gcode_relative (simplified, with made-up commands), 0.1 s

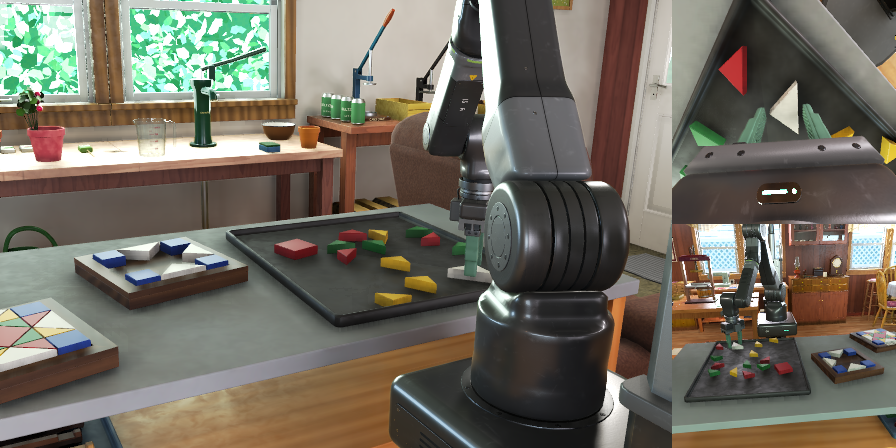R 450 -235 893, 0 0 -100, -67 74 1, 53. Base. Camera -445 547 1278, 84 -47 -26, -48 -87 2

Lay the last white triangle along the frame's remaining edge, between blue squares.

G91 G1 X0.0 Y0.0 Z0.0 A0.0 B0.0 C0.0 S36.0
